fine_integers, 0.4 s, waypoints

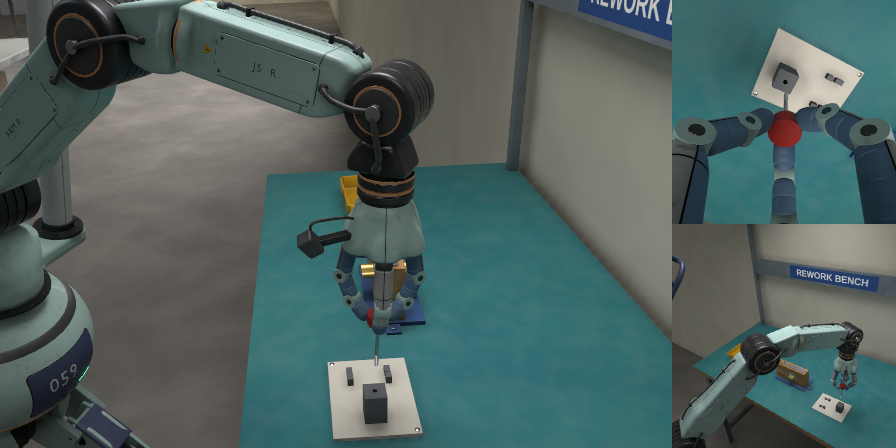R 584 -56 161, -5 0 -100, -30 96 1, 19, tips 0 -17 145, 16 9 145, -15 9 145. Base. Camera 747 -661 577, -30 85 -43, 95 32 -3
58354,-5604,16071,4642,-30615,-127,1899,0,-1713,14523,1599,921,14517,-1460,852,14501,0,0,0

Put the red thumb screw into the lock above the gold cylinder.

57867,-2394,20935,9153,-29699,-49,401,0,672,13130,-1364,-791,12382,1415,-843,12353,5,1,0
